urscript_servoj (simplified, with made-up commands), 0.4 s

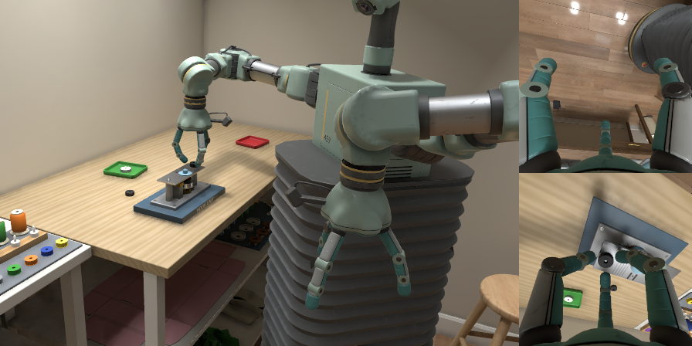R joints 97 65 -94 127 -122 110 164, 383 -303 112, 0 0 -100, 74 68 0, 35, tips 0 -26 146, 22 12 147, -22 13 147. L joints 15 112 -13 131 -100 93 -84, 280 428 176, 0 0 -100, 0 -100 0, 142, tips 0 82 147, 71 -41 147, -71 -41 147. Torso joints 303. Base. Camera 599 954 555, -29 -89 -35, -96 29 6
right: servoj([1.6885, 1.1284, -1.6396, 2.2106, -2.1275, 1.9117, 2.8610])
right: rq_move(192)
right: set_thumb([0.000, -0.026, 0.146])
right: set_index([0.022, 0.012, 0.147])
right: set_middle([-0.022, 0.013, 0.147])
left: servoj([0.2598, 1.9561, -0.2316, 2.2941, -1.7431, 1.6264, -1.4619])
left: rq_move(0)
left: set_thumb([0.000, 0.082, 0.147])
left: set_index([0.071, -0.041, 0.147])
left: set_middle([-0.071, -0.041, 0.147])
set_torso([0.303])
set_base([0.000, 0.000, 0.0000])

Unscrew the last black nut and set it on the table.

right: servoj([1.6710, 1.1282, -1.6432, 2.2148, -2.1410, 1.8964, 2.8684])
right: rq_move(246)
right: set_thumb([0.000, -0.011, 0.147])
right: set_index([0.009, 0.005, 0.147])
right: set_middle([-0.009, 0.005, 0.147])
left: servoj([0.2581, 1.9558, -0.2305, 2.2938, -1.7436, 1.6265, -1.4617])
set_base([0.000, 0.000, -0.0003])
